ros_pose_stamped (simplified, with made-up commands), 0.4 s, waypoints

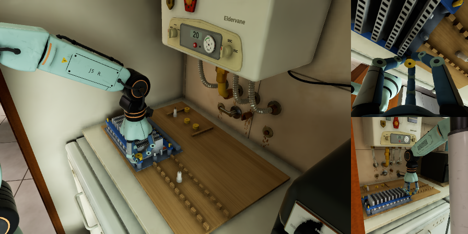R 366 22 64, -1 1 -100, 5 -100 -1, 19, tips 0 -16 145, 17 3 146, -12 13 146. Base. Camera 118 -526 580, 50 69 -53, 82 -58 1
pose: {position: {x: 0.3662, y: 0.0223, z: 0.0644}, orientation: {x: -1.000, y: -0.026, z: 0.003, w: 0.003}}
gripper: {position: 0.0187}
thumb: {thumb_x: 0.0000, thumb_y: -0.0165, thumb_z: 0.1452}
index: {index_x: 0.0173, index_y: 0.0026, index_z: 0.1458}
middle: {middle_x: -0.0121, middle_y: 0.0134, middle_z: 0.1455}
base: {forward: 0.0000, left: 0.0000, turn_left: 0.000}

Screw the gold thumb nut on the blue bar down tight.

pose: {position: {x: 0.3648, y: 0.0216, z: 0.0653}, orientation: {x: -1.000, y: -0.013, z: 0.004, w: 0.002}}
gripper: {position: 0.0238}
thumb: {thumb_x: 0.0000, thumb_y: -0.0200, thumb_z: 0.1454}
index: {index_x: 0.0201, index_y: 0.0047, index_z: 0.1458}
middle: {middle_x: -0.0155, middle_y: 0.0153, middle_z: 0.1455}
base: {forward: -0.0001, left: -0.0001, turn_left: 0.000}
